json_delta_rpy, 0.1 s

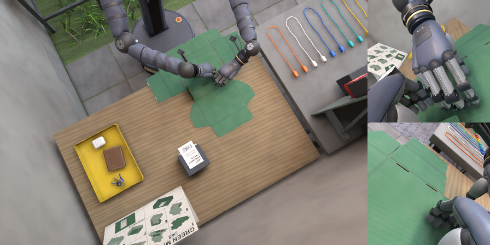R 587 -4 17, 1 1 -100, 8 100 1, 66, tips 18 5 124, 21 86 125, 4 86 125, -12 88 121, -28 89 109. L 654 50 34, 7 -36 -93, -18 91 -37, 35, tips 16 -22 124, 21 -72 125, 4 -72 125, -12 -73 122, -28 -75 109. Base. Camera 927 -303 1174, -14 7 -99, 48 88 0

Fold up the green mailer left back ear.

{"right": {"grip": 0.66}, "left": {"position": {"x": 0.3, "y": 4.4, "z": 14.0}, "grip": 0.38}}
